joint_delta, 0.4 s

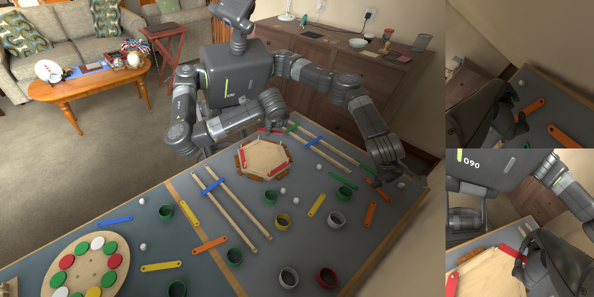R joints 96 18 -66 102 113 -88 -48, 386 32 89, 0 0 -100, -70 72 0, 4, tips 18 33 106, 18 60 108, 7 44 64, -10 42 57, -21 41 52. L joints 109 17 -96 43 63 -105 114, 701 294 33, 0 0 -100, 5 -100 0, 14, tips 18 -27 106, 17 -67 108, 6 -44 74, -10 -40 66, -21 -39 60. Torso joints 118. Base. Camera 940 -333 637, -68 20 -70, 31 95 -3

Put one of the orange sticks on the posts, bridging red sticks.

R495477484491502496468496t500503498i500496498m500500501r500500500l501499501 L499499500498500501499501t500500500i500500500m500500500r500500500l499500499 B500500500
